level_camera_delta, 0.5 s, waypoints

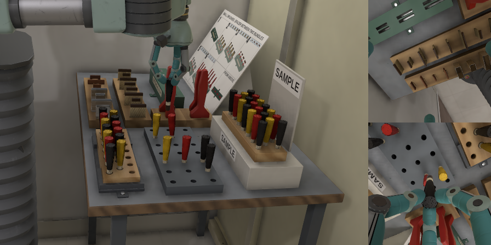R 2 361 1091, 1 100 0, -69 1 73, 14, tips 0 -15 145, 13 8 146, -13 7 145. L -83 309 1417, 0 100 0, 32 0 -95, 142, tips 0 82 147, 71 -41 147, -71 -41 147. Base. Camera 557, 4 40 92, 100 -10 0

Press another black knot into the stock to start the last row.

R391548510500500501486t500520489i476483481m523487484 L500500500 B500500500
